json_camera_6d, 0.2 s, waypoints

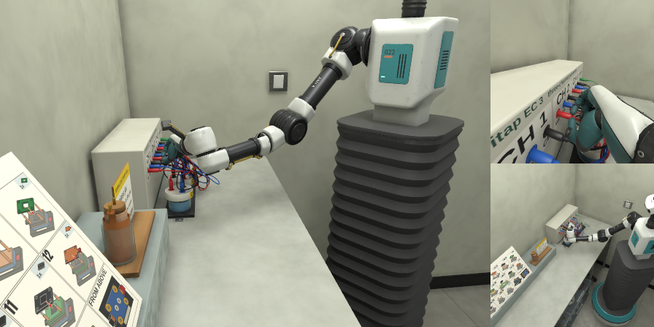R -269 -12 1149, -64 64 43, -10 -62 77, 0, tips 16 35 106, 19 55 109, 6 44 68, -10 41 60, -22 40 54. Base. Camera 512, 0 -95 -33
{"arm": {"position": [-0.269, -0.012, 1.149], "rotation": [-0.758, -0.454, -0.468, -0.105, -0.624, 0.774], "gripper": 0.000, "thumb": [0.016, 0.035, 0.106], "index": [0.019, 0.055, 0.109], "middle": [0.006, 0.044, 0.068], "ring": [-0.010, 0.041, 0.060], "little": [-0.022, 0.040, 0.054]}, "base": [0.000, 0.000, 0.000]}

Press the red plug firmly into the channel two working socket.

{"arm": {"position": [-0.273, -0.010, 1.148], "rotation": [-0.765, -0.450, -0.460, -0.105, -0.618, 0.779], "gripper": 0.000, "thumb": [0.019, 0.051, 0.097], "index": [0.022, 0.038, 0.098], "middle": [0.006, 0.045, 0.067], "ring": [-0.010, 0.042, 0.060], "little": [-0.021, 0.040, 0.054]}, "base": [0.000, 0.000, 0.000]}
